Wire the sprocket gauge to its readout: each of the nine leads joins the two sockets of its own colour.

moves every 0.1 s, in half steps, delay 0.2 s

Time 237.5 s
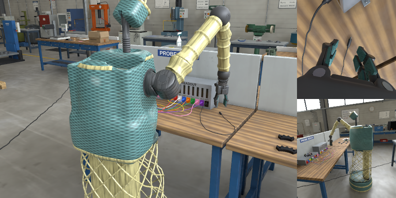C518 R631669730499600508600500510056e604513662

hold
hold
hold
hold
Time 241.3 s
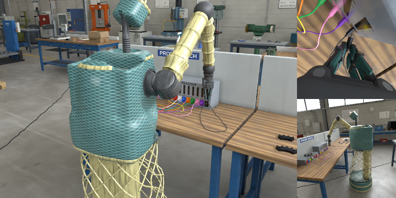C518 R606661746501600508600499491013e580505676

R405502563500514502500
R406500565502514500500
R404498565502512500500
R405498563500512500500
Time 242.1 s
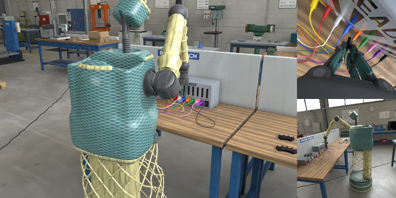C518 R564661773503600507596499471013e544510696

R405500563502512502500e477524521
R409500563502512500500e491526522
R407500563500514500500e495530524
R405500563500514500500e497536526
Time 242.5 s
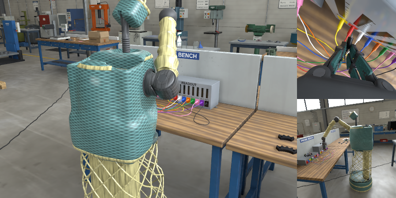C518 R544661786503600507592499462013e532515702

R404500565502514500500e497542528
R406504565502514502500e500550532
R408510567502514502500e502560538
R414520568502512502500e504572542
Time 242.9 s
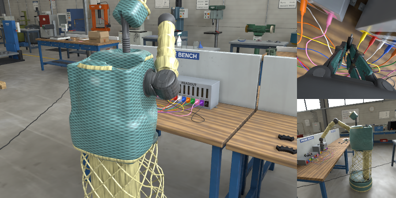C518 R523661800505600506588499452013e530523708

R431542562502512500500e512588545
R451558554502510500500e522596543
R476558531e526578533
R493546510e527550519
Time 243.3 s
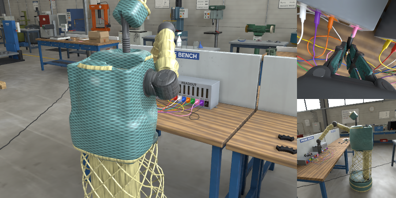C518 R505666814505600506583499444013e530538717

R500524498e520524509
R500506498
hold
hold
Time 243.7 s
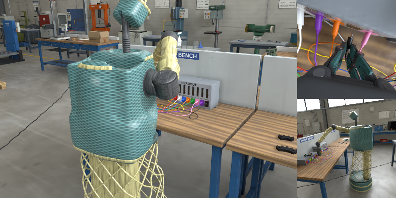C518 R502675818505600506582500442013e535550721

hold
hold
hold
R502500506500502500500
R505498514e514518505
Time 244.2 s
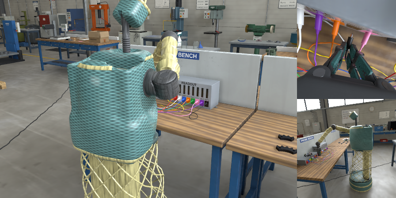C518 R502675818505600507582500442013e535550721

R507498516e522522505
R509500513500502502500e522520505
R509500513500502500500e510516505
R509498515502500498500
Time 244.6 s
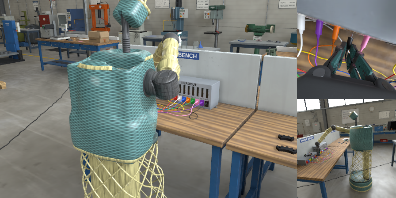C518 R503675820505600506581500441013e538553722

R513500517
R513500519
R511498515
R508498508504500498500
